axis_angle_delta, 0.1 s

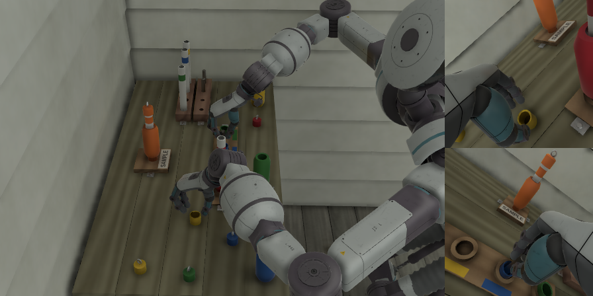R 689 -295 88, 0 0 -100, 100 1 0, 5, tips 22 44 153, 34 70 155, 9 70 154. L 764 58 60, 0 0 -100, -94 33 0, 43, tips 22 -26 153, 34 -90 155, 9 -90 154. Base. Camera 626 1314 1240, 3 -80 -60, -100 -4 0

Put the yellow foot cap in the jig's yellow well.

right position: 0.0 0.0 -0.1; gripper: 0.0; thumb: 0.1 1.0 -0.3; index: -0.1 -0.5 -0.2; middle: 0.0 -0.5 -0.2
left position: 0.0 0.0 0.0; gripper: 4.6; thumb: 0.0 0.2 0.0; index: 0.0 0.0 0.0; middle: 0.0 0.0 0.0
